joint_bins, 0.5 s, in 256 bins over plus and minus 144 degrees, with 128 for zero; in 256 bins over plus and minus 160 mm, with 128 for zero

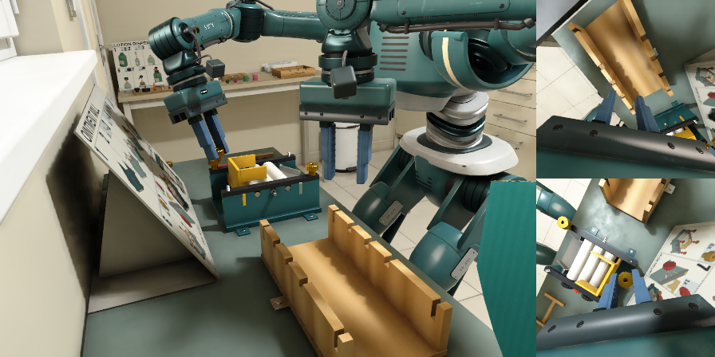R joints 98 1 -102 56 -57 82 99, 500 67 152, -24 24 -94, 73 68 -1, 23. L joints 129 72 -122 120 -78 89 90, 372 322 180, 0 0 -100, 72 -70 0, 33. Torso joints 301. Base. Camera 614 769 384, -26 -88 -38, -95 31 -6

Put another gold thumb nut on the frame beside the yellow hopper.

125 124 127 125 127 127 126 1 128 128 128 128 128 128 128 77 128 128 128 128
